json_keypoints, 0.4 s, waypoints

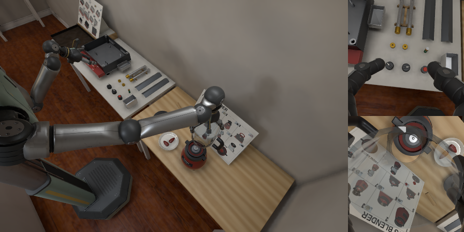R 665 -521 387, 0 -1 -100, -70 72 -1, 126, tips 0 -81 142, 23 63 147, 0 68 147, -23 62 147. L 508 307 375, 67 4 -74, 4 -100 -1, 53, tips 0 37 145, 23 -100 131, 0 -34 146, -23 -98 133. Base. Camera 273 -715 1131, 37 39 -84, 73 -69 0
{"right": {"points": [665.0, -519.5, 506.5, 715.8, -573.3, 387.1, 614.3, -468.3, 386.0], "thumb": [0.0, -81.2, 141.8], "index": [23.0, 62.7, 146.5], "middle": [0.0, 67.8, 147.0], "ring": [-23.0, 62.2, 146.8]}, "left": {"points": [427.9, 302.4, 463.9, 510.1, 270.2, 374.7, 506.9, 343.5, 375.5], "thumb": [0.0, 36.6, 144.8], "index": [23.0, -100.0, 131.5], "middle": [0.0, -34.4, 146.4], "ring": [-23.0, -97.7, 133.5]}, "base": [0.0, 0.0, 0.000]}

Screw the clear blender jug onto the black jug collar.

{"right": {"points": [639.6, -521.6, 487.3, 695.4, -566.1, 369.3, 585.2, -486.4, 365.6], "thumb": [0.0, -54.8, 150.2], "index": [23.0, 40.6, 148.3], "middle": [0.0, 53.5, 150.4], "ring": [-23.0, 40.4, 148.6]}, "left": {"points": [427.7, 303.2, 463.8, 509.9, 270.7, 374.7, 506.7, 344.6, 375.4], "thumb": [0.0, 36.7, 144.8], "index": [23.0, -102.7, 128.8], "middle": [0.0, -34.2, 146.5], "ring": [-23.0, -102.3, 128.8]}, "base": [0.0, -0.2, 0.000]}
